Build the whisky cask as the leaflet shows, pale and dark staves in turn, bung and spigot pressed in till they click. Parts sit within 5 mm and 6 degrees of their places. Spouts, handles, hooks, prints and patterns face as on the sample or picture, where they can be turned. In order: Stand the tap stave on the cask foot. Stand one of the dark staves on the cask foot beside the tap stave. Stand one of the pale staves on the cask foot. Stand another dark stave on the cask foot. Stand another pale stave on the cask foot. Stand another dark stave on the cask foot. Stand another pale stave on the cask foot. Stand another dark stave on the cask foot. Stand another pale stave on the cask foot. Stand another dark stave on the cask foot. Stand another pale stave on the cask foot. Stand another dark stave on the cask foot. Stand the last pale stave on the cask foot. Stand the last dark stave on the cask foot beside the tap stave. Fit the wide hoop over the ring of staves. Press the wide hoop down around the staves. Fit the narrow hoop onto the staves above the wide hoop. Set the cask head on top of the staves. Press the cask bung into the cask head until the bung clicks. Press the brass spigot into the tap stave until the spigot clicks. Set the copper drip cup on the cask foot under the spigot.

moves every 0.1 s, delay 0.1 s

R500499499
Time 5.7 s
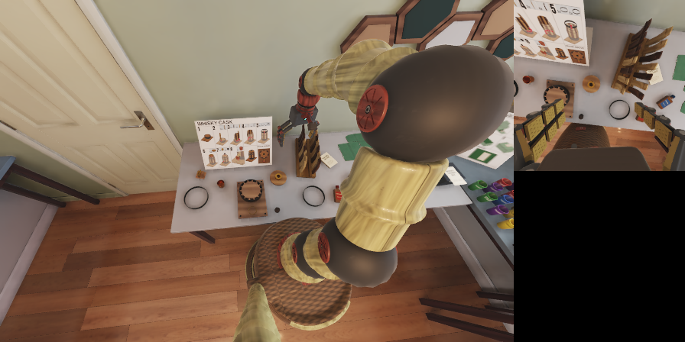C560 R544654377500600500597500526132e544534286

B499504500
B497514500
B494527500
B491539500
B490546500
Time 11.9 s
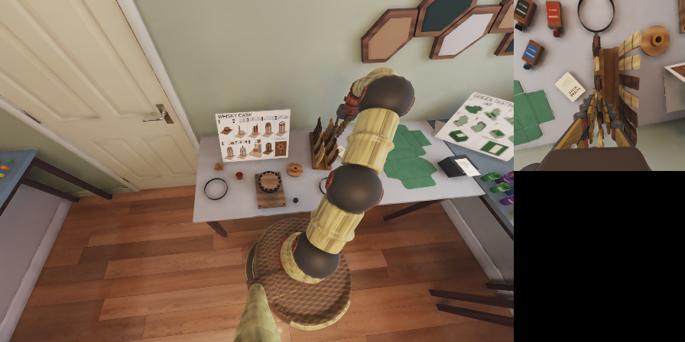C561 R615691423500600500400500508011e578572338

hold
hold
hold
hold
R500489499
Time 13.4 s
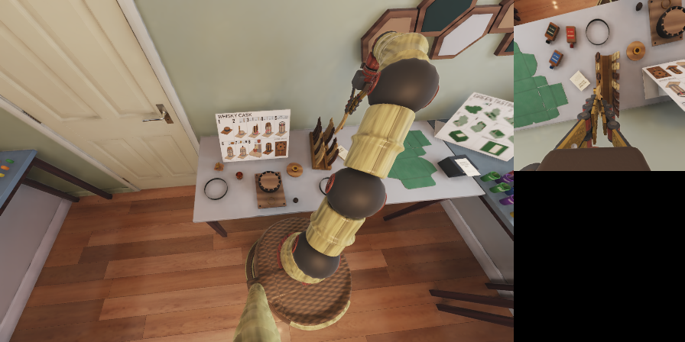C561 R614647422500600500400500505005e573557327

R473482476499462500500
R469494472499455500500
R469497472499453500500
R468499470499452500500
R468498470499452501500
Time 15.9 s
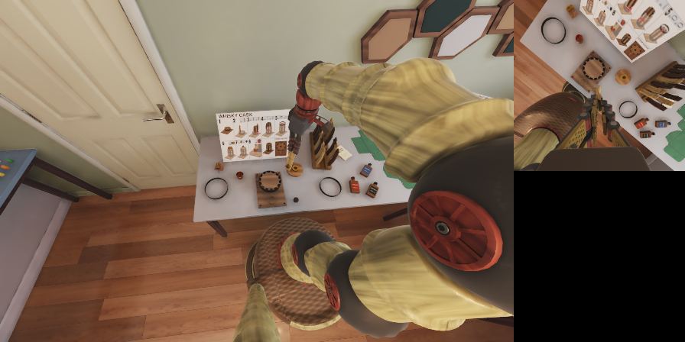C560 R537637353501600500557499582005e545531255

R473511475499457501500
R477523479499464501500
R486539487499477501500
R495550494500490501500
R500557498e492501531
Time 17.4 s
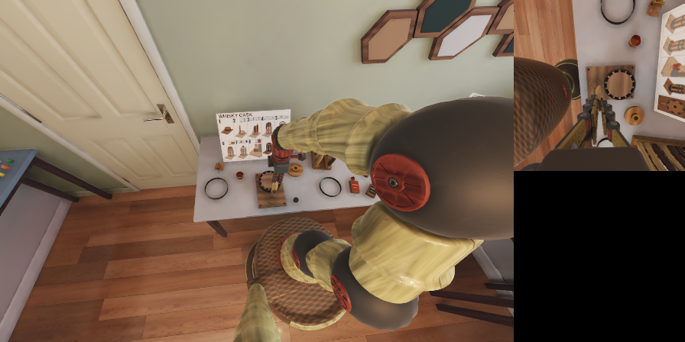C560 R524676341500600500491500600005e542534268

hold
R503499499
R504499500
hold
hold
hold
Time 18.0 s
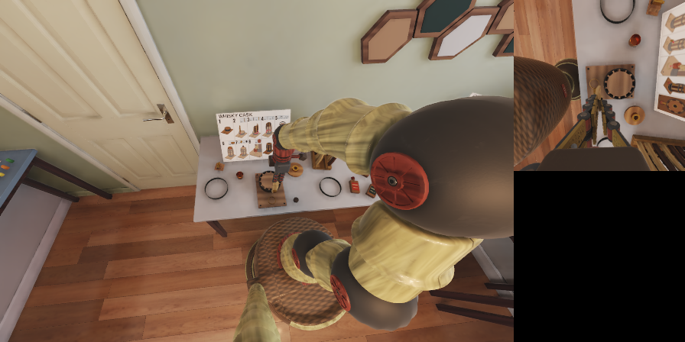C560 R524676341500600500491500600005e542534269

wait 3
R499500506499500500500
R496501513
R495502517499500500500
R496503515
R498504508500500500500
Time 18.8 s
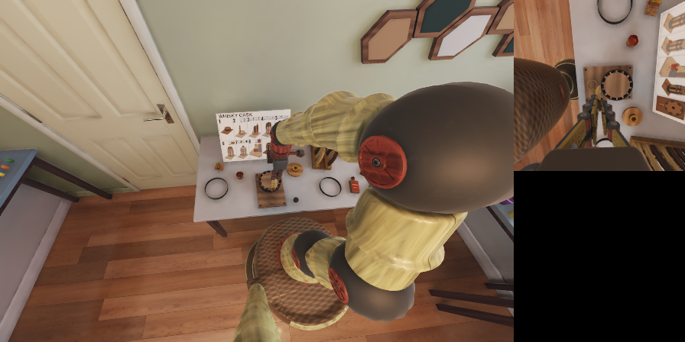C560 R523677345501600498491502600005e541534275

R500504501
R501504498
R502504498
hold
hold
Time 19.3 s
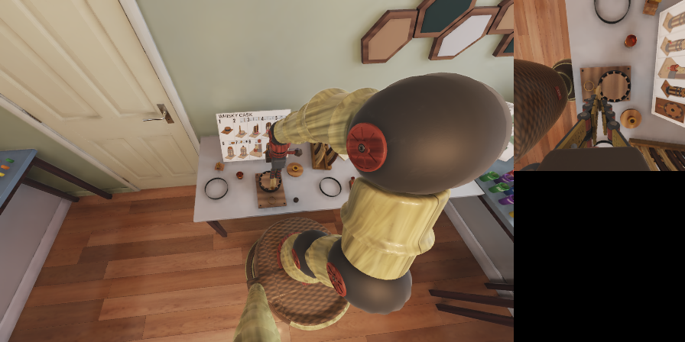C560 R522680347500600499491501600005e540535278

hold
R501507499
R501513498
R502520497499500500500
R502526495
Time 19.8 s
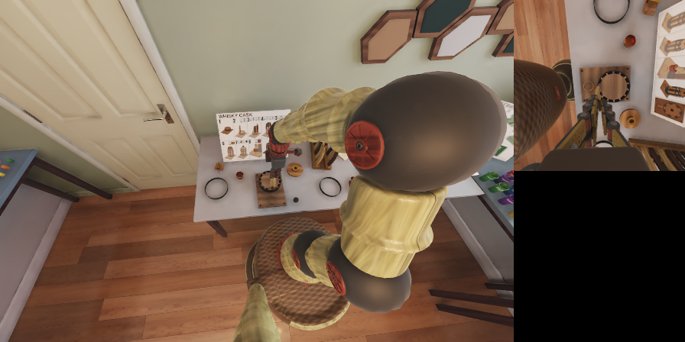C560 R522680349500600499491501600005e539536280

R503528495
R503526494498500499500
hold
R504526493
hold
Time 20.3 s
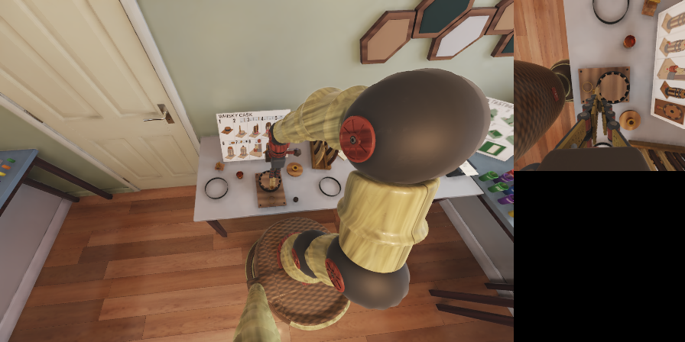C560 R521681350500600499491501600006e539536283

hold
R503527494
R503527494498499499500
R503527494
hold
hold
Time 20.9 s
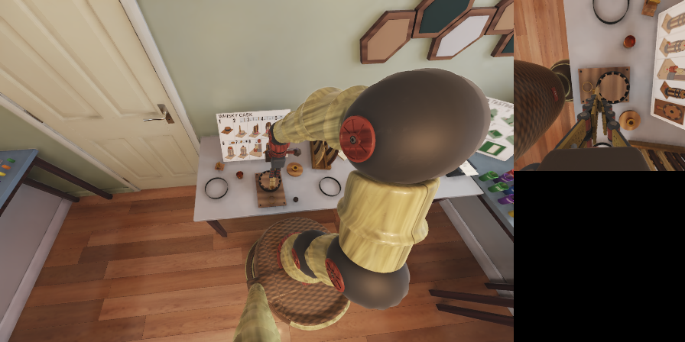C560 R521681350500600499490500600005e539536283

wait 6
R502527493
R501527493
R500527493
hold
hold
R503527494
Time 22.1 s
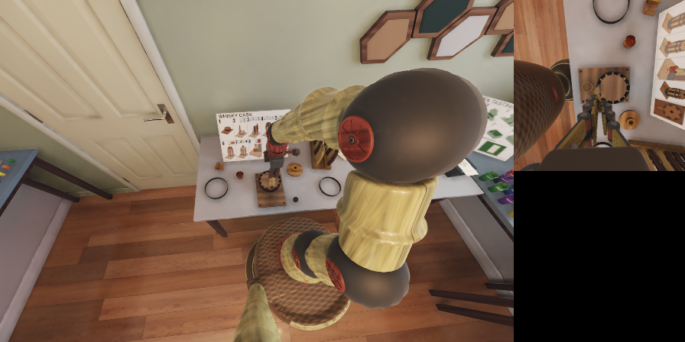C560 R520681350501600500490501600005e538536283

R505527494
R506527494
R506527494
R506527494
hold
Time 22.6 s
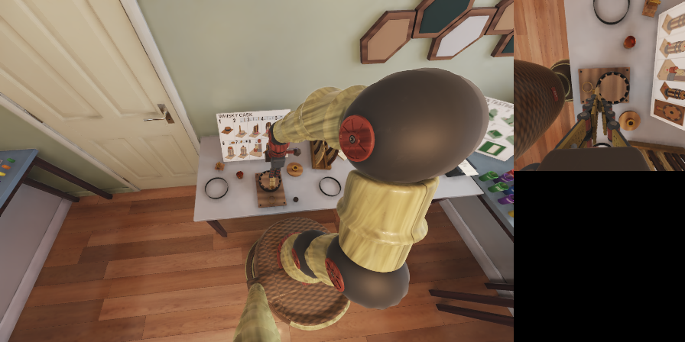C560 R521681351499600499490501599005e539536283

R505527493498500498500
hold
R503524494
R501524494
hold
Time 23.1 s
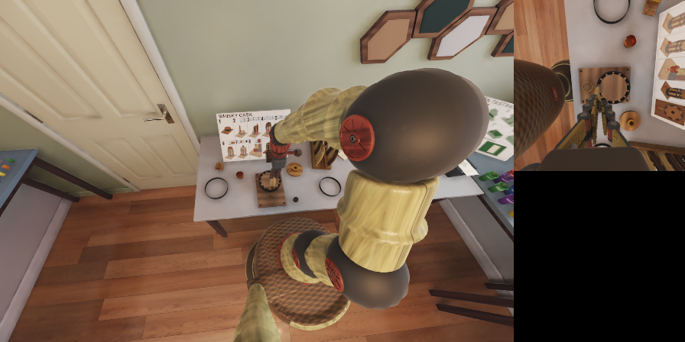C560 R522682350499600499490501599006e539536283

hold
hold
R502525495
R502526495
R502526495498499499500
hold
